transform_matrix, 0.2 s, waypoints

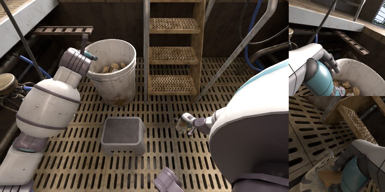R 289 -573 150, -7 -19 -98, 95 -32 -1, 40, tips 21 24 153, 30 80 155, 5 88 154. L 859 -226 695, 34 -68 -65, -89 -45 0, 40, tips 21 -28 153, 30 -89 154, 6 -88 155. Camera 261 -51 1111, 40 -40 -82, -71 -71 0
right matrix: 0.315 0.946 -0.072 0.289 0.928 -0.323 -0.187 -0.573 -0.200 -0.008 -0.980 0.150; gripper: 0.040; thumb: 0.021 0.024 0.153; index: 0.030 0.080 0.155; middle: 0.005 0.088 0.154
left matrix: 0.291 -0.893 0.342 0.859 -0.579 -0.449 -0.680 -0.226 0.761 0.000 -0.648 0.695; gripper: 0.040; thumb: 0.021 -0.028 0.153; index: 0.030 -0.089 0.154; middle: 0.006 -0.088 0.155

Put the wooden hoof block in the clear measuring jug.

right matrix: 0.315 0.946 -0.072 0.289 0.928 -0.323 -0.187 -0.573 -0.201 -0.008 -0.980 0.151; gripper: 0.046; thumb: 0.021 0.020 0.153; index: 0.030 0.084 0.155; middle: 0.005 0.092 0.154
left matrix: 0.281 -0.900 0.335 0.859 -0.583 -0.437 -0.685 -0.226 0.763 -0.003 -0.647 0.695; gripper: 0.041; thumb: 0.022 -0.027 0.153; middle: 0.005 -0.088 0.154
